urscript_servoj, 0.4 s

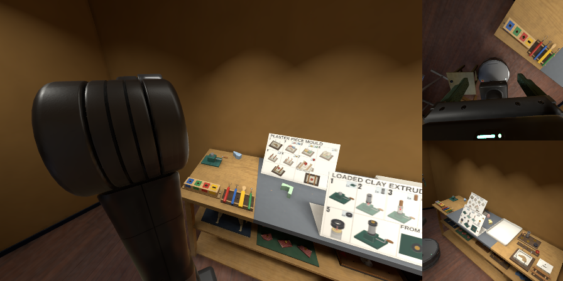R joints -7 8 73 0 99 7, 438 -19 413, 0 0 -100, 0 -100 0, 110. Torso joints 416. Base. Camera -83 -31 688, 84 -30 -45, -34 -94 0
servoj([-0.1218, 0.1365, 1.2764, -0.0001, 1.7294, 0.1219])
rq_move(0)
set_torso([0.416])
set_base([0.000, 0.000, 0.0000])

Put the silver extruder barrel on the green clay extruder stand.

servoj([-0.1221, 0.1371, 1.2925, 0.0000, 1.7125, 0.1221])
set_torso([0.461])
